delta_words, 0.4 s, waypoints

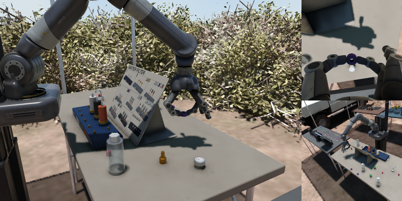R 130 368 932, 0 100 0, 98 0 20, 24, tips 0 -25 157, 30 97 175, 0 22 159, -30 98 175. Base. Camera 518, -1 31 95, 100 2 0

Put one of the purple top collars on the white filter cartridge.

R left 23 up 89 away 16 ccw 3 close 15t500506498i500497501m500489495r500499501 B500500500
